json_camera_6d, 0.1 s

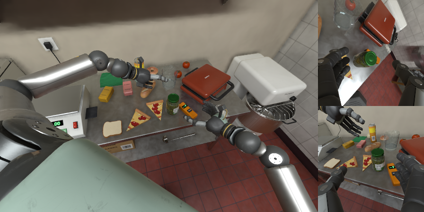R 177 28 636, -56 -42 71, 82 -40 41, 107, tips 0 -63 145, 23 62 147, 0 62 147, -23 62 147. L -9 -131 729, 69 11 72, 72 -3 -69, 93, tips 0 56 145, 23 -55 147, 0 -55 147, -23 -55 147. Camera 1523, 0 -63 -78
{"right": {"position": [0.177, 0.028, 0.636], "rotation": [-0.113, -0.812, -0.573, 0.818, -0.403, 0.410], "gripper": 0.107, "thumb": [0.000, -0.063, 0.145], "index": [0.023, 0.062, 0.147], "middle": [0.000, 0.062, 0.147], "ring": [-0.023, 0.062, 0.147]}, "left": {"position": [-0.009, -0.131, 0.729], "rotation": [0.056, -0.993, 0.106, 0.723, -0.033, -0.690], "gripper": 0.093, "thumb": [0.000, 0.056, 0.145], "index": [0.023, -0.055, 0.147], "middle": [0.000, -0.055, 0.147], "ring": [-0.023, -0.055, 0.147]}}

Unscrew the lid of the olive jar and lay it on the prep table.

{"right": {"position": [0.167, 0.031, 0.672], "rotation": [-0.107, -0.812, -0.574, 0.848, -0.376, 0.374], "gripper": 0.107, "thumb": [0.000, -0.063, 0.145], "index": [0.023, 0.062, 0.147], "middle": [0.000, 0.062, 0.147], "ring": [-0.023, 0.062, 0.147]}, "left": {"position": [0.011, -0.116, 0.744], "rotation": [0.125, -0.971, 0.203, 0.796, -0.024, -0.605], "gripper": 0.094, "thumb": [0.000, 0.058, 0.145], "index": [0.023, -0.055, 0.148], "middle": [0.000, -0.055, 0.148], "ring": [-0.023, -0.055, 0.147]}}
